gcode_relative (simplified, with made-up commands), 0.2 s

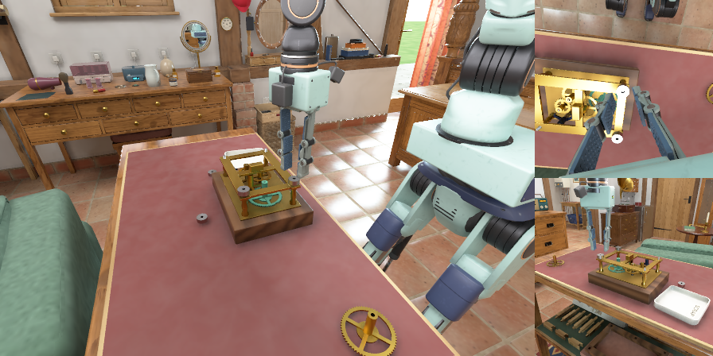R 448 -57 159, 0 0 -100, -37 93 0, 34. Base. Camera 673 398 428, -29 -81 -52, -94 35 -1

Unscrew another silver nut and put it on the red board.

G91 G1 X-0.8 Y-2.2 Z-8.0 A-0.3 B0.3 C-0.1 S33.6
